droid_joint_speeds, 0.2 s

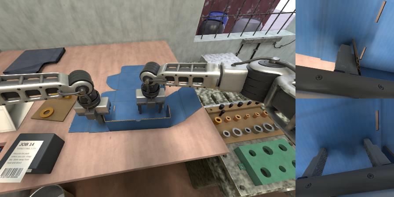R joints 77 13 -97 83 -102 78 -112, 444 -10 15, 1 0 -100, 7 -100 0, 75. L joints 77 50 -99 111 -104 76 -112, 389 196 20, 0 0 -100, 7 -100 0, 0. Torso joints 449. Base. Head 0 49. Camera 116 0 470, 66 0 -75, 0 -100 0

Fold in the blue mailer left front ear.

[0.00, 0.00, 0.00, 0.00, 0.00, 0.00, 0.01, 0.31, -0.05, -0.40, 0.12, -0.31, 0.10, -0.07, 0.05, 1.00, 0.000, 0.000, 0.000, 0.00, 0.00, 0.00]
